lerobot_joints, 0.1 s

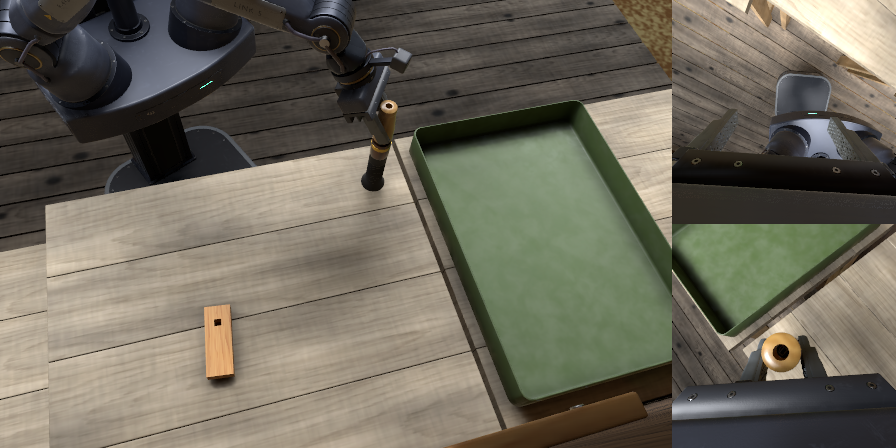R joints -45 60 -12 55 -10 48 9, 602 186 174, 43 27 -86, 53 -85 0, 34. L joints -18 -2 9 90 -18 101 25, 325 193 357, 0 0 -100, 0 -100 0, 110. Torso joints 532. Base. Camera 968 -290 904, -33 34 -88, 64 77 6
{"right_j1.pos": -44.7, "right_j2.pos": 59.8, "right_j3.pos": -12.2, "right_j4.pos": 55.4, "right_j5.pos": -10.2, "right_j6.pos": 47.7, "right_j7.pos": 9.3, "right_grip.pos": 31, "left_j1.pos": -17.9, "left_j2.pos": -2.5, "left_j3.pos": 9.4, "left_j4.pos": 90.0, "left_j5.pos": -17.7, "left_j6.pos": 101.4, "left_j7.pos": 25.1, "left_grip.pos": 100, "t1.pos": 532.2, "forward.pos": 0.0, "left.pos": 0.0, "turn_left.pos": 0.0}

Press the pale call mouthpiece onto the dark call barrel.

{"right_j1.pos": -44.6, "right_j2.pos": 60.1, "right_j3.pos": -12.2, "right_j4.pos": 55.2, "right_j5.pos": -10.2, "right_j6.pos": 47.8, "right_j7.pos": 9.3, "right_grip.pos": 0, "left_j1.pos": -17.8, "left_j2.pos": -2.4, "left_j3.pos": 9.4, "left_j4.pos": 89.9, "left_j5.pos": -17.7, "left_j6.pos": 101.4, "left_j7.pos": 25.0, "left_grip.pos": 100, "t1.pos": 532.0, "forward.pos": 0.0, "left.pos": 0.0, "turn_left.pos": 0.0}
